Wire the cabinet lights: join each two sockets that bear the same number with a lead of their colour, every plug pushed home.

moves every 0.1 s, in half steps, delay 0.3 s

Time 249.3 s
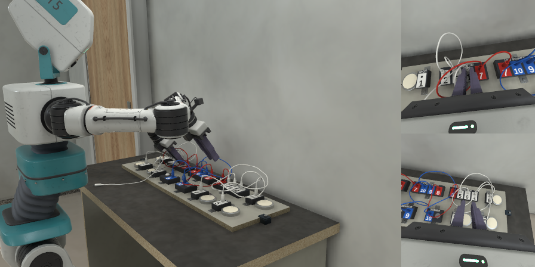C512 R506597587548581532557498418019e477544491 L471627678551578536557500418010e364579675

hold
hold
L497502500500500500510
L497502500500500500509
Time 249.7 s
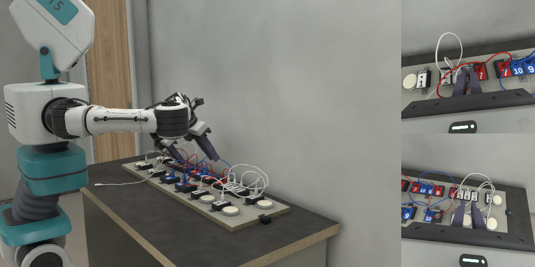C512 R507598587548582532557498418019e477544491 L471627678549580534557500418010e365578675

hold
L497502500500500503500
hold
hold
hold
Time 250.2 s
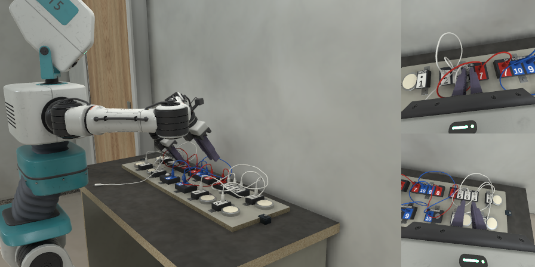C512 R507597587548582532557498418019e477544491 L471627678550580534557500418011e365578675

hold
L485472489
L468446477498500501500e486478517
L458434472495502512500e497464518
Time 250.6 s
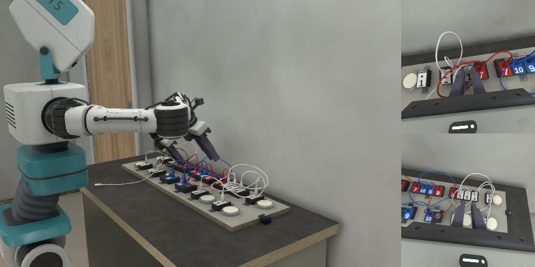C512 R507597587548582532557498418019e477544491 L470628678549580534557501418019e365578675

L454436470491506526500
L449444470487508532500
L442452468487508534500
L436462467487508534500
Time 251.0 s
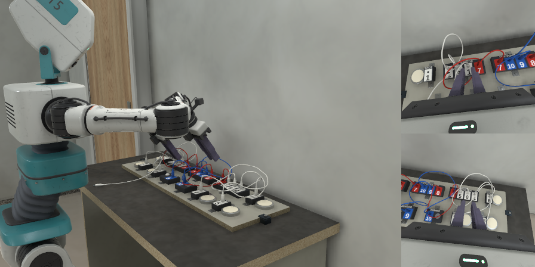C512 R506597587548582532557498418019e477544491 L465618674546582533556501417019e364574677

L433470467487508534500
L430480467486508536500e508460506
L428488467486508536500e502448512
L425494469487508534500e499448511
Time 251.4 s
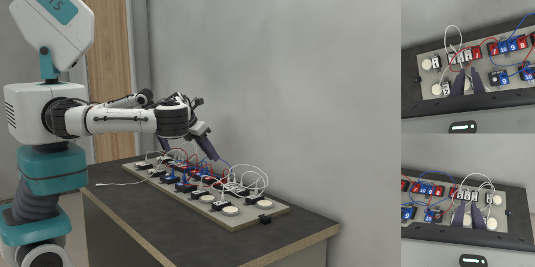C512 R507597587548582532557498418019e477544491 L452607667527594522550506414019e367566678

L426500471487508534500e495458509
L426506471486508536500e500460506
L426510471486508536500e497464505
L427510472487508534500e500468503
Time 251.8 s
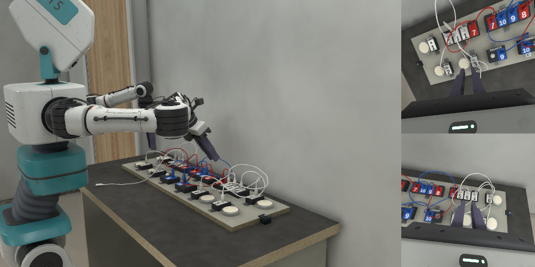C512 R507597587548582532557498418019e477544491 L437604660504599512542510410019e368557681

L427510472487508534500e497476503
L424510472487508534500e501476502
L424512472487508534500e501476502
L427514472487508534500
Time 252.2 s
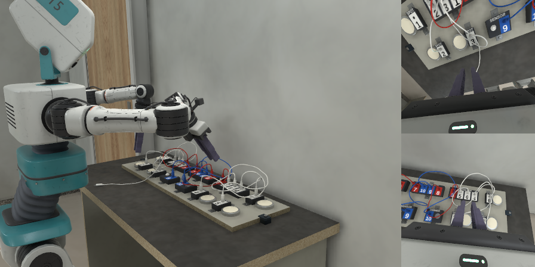C512 R507597587548582532557498418019e477544491 L421606653478598503534511407019e367549682

L429516471486508533500
L429522471484508534500
L428524474487508534500
L431532474487508534500
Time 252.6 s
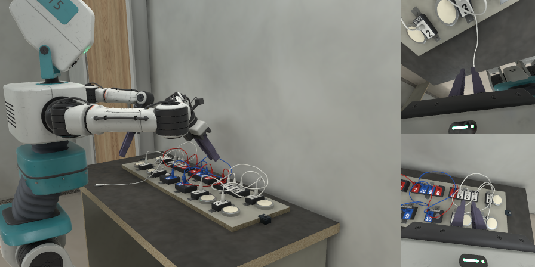C512 R507597587548582532557498418019e477543491 L406608648457590497527510404019e367545682

L438542476487508534500e538458483
L450558482489508533500e559442471
L465564490490506529500
L482552494491504518500
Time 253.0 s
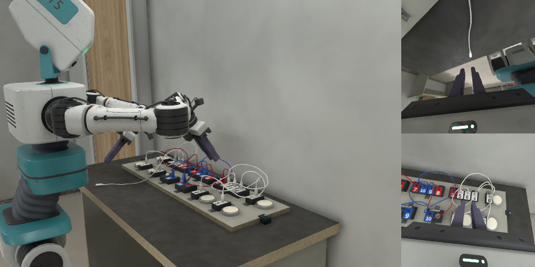C512 R507597587548582532557498418019e477543491 L391613642436576492519505402019e368553681

L493534498497502505500
L500514500
hold
hold
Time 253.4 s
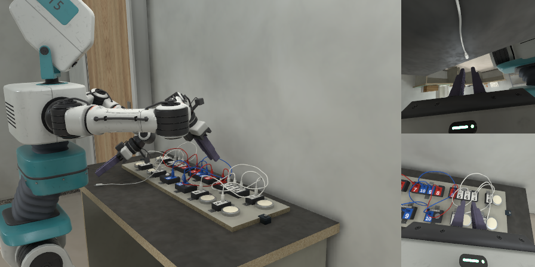C512 R507597587548582532557498418019e477544491 L381627638419557490512500401019e377551675

hold
hold
L504512499500494500500
L509526498500490500500
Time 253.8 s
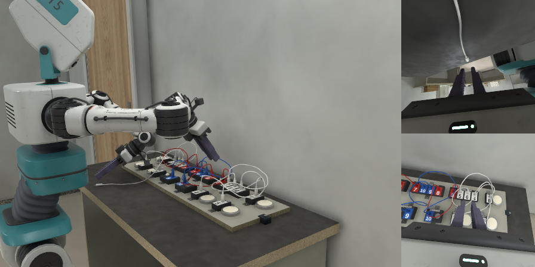C512 R507597587548582532557498418019e477544491 L381628638419557490512500401019e378552675

L507528499
L503524500
L500524500502500499500
L500526500
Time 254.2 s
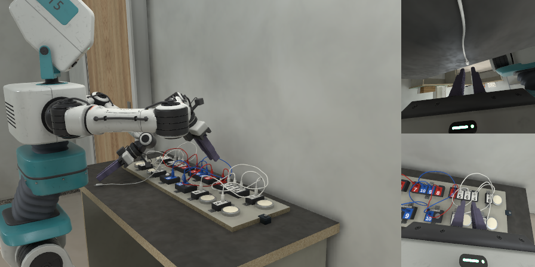C512 R507597587548582532557498418019e477544491 L382632638419557486516500401019e378554675

L500516500
hold
L500500500
L500500500500500500481
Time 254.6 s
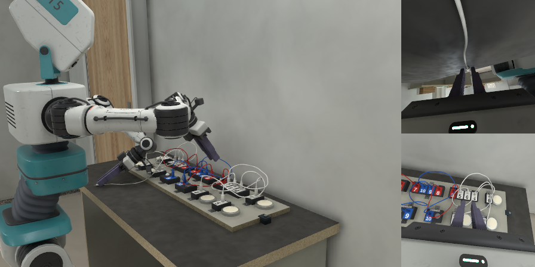C512 R507597587548582532557498418019e477544491 L382637638419558487517500401019e378557674

hold
hold
hold
hold
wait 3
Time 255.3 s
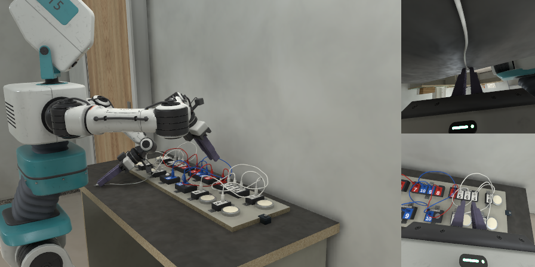C512 R507597587548582532557498418019e477544491 L382637638419558487517500401011e379558674

L501468502502500496500
L504434505504498489500e478444524
L513418515506496479500e462424532
L525418526508494472500
L536428540510494468500
L545442551511494467500
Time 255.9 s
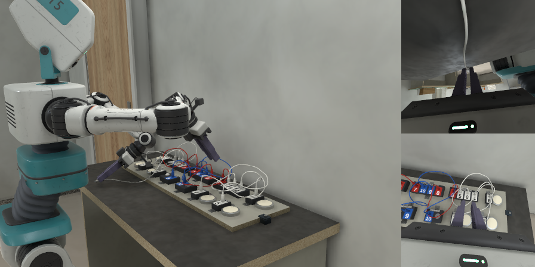C512 R507598587548582532557498418019e477544491 L382632638421560487517501401010e376552676

L553456557511494467500
L557466562511494467500e465462508
L560476565513494466500
L561484566513496466500
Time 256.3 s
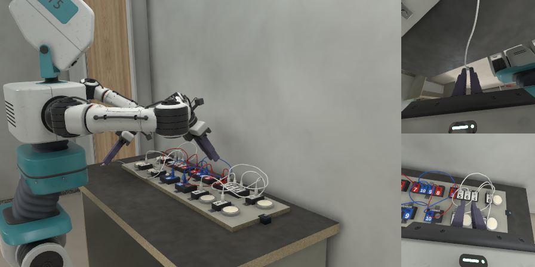C512 R507598587548582532557498418019e477543491 L390614647440579489522504402010e365537682

L561488566513496466500
L561490566513494466500
L561490566512494464500e471488506
L561490566512496464500
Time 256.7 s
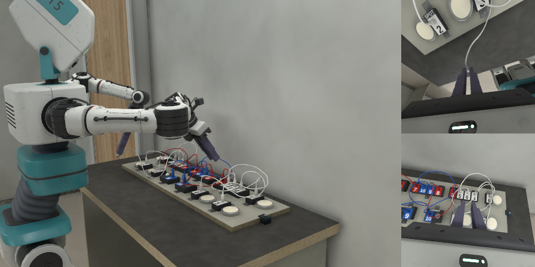C512 R507597587548582532557498418019e477544491 L403609661462592495527506404010e357531684

L561490566513496466500
L561490566513494466500
L562490568512494464500
L559492568512494464500
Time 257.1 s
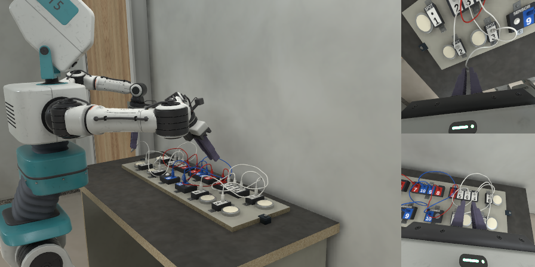C512 R507597587548582532557498418019e477544491 L416606675487599503533507406010e351529686

L561494566512494464500e478510505
L561498566512494464500e483510504
L561508566513494466500e485518504
L558520563513494466500e488524505
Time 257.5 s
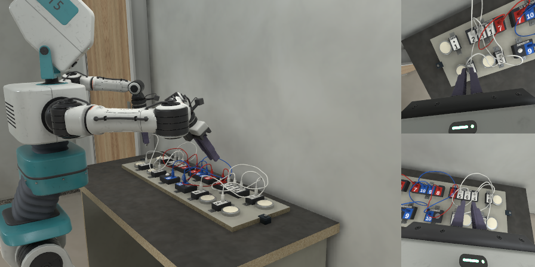C512 R507597587548582532557498418019e477544491 L429604690513599511538506408010e346532687

L551542554512494464500
L540562545511494467500
L521570524508498478500
L508566506
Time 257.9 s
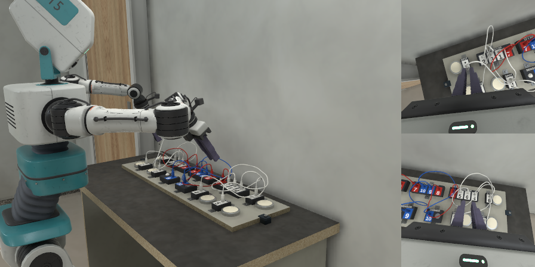C512 R507597587548582532557498418019e477544491 L443606704537591521543503410010e343535688

L502546499
L499524498
L499508498
hold
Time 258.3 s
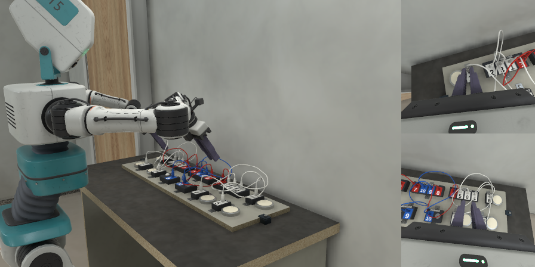C512 R507597587548582532557498418019e477544491 L448619711551582526546501411010e342543689

hold
hold
hold
L500508500
